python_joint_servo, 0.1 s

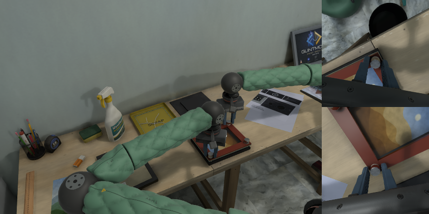R joints 85 35 -83 113 88 -96 96, 685 -43 53, 0 0 -100, 32 95 0, 27. L joints 91 49 -89 132 91 -91 -140, 559 139 54, 0 0 -100, 68 73 0, 27. Torso joints 454. Camera -35 563 844, 75 -29 -60, -42 -90 -9
right.servo_j([1.486, 0.606, -1.441, 1.970, 1.528, -1.673, 1.678])
right.gripper.move(0.027)
left.servo_j([1.583, 0.863, -1.551, 2.306, 1.589, -1.584, -2.448])
left.gripper.move(0.027)
torso.move(0.454)

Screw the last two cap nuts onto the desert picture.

right.servo_j([1.485, 0.606, -1.441, 1.969, 1.527, -1.674, 1.477])
right.gripper.move(0.035)
left.servo_j([1.581, 0.860, -1.550, 2.309, 1.582, -1.589, -2.241])
left.gripper.move(0.035)
